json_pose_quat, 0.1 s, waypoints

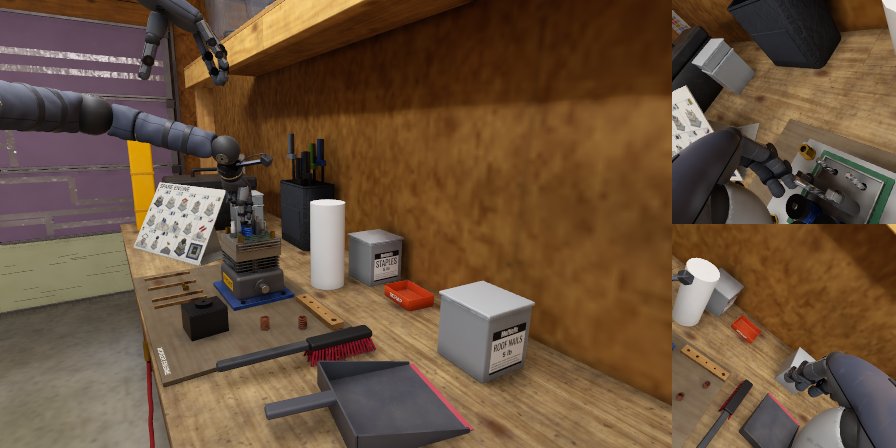R 435 73 574, 0 0 -100, 100 0 0, 96, tips 15 -12 123, 21 106 124, 4 106 125, -13 107 122, -28 104 102. L 648 434 242, 0 0 -100, -52 -85 0, 27, tips 15 -25 124, 24 -66 126, 7 -67 125, -10 -42 57, -22 -41 51. Base. Camera 290 -642 482, 52 82 -23, 85 -53 1
{"right": {"position": [0.435, 0.073, 0.574], "rotation": [0.000, 0.707, 0.707, 0.000], "gripper": 0.096, "thumb": [0.015, -0.012, 0.123], "index": [0.021, 0.106, 0.124], "middle": [0.004, 0.106, 0.125], "ring": [-0.013, 0.107, 0.122], "little": [-0.028, 0.104, 0.102]}, "left": {"position": [0.648, 0.434, 0.242], "rotation": [0.001, 0.963, -0.270, 0.000], "gripper": 0.027, "thumb": [0.015, -0.025, 0.124], "index": [0.024, -0.066, 0.126], "middle": [0.007, -0.067, 0.125], "ring": [-0.010, -0.042, 0.057], "little": [-0.022, -0.041, 0.051]}, "base": [0.000, 0.000, 0.000]}

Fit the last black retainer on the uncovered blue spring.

{"right": {"position": [0.435, 0.073, 0.573]}, "left": {"position": [0.644, 0.428, 0.243], "rotation": [-0.003, 0.964, -0.264, 0.000], "gripper": 0.030, "thumb": [0.015, -0.024, 0.124], "index": [0.024, -0.070, 0.125], "middle": [0.007, -0.069, 0.125], "ring": [-0.010, -0.041, 0.061], "little": [-0.021, -0.039, 0.055]}}
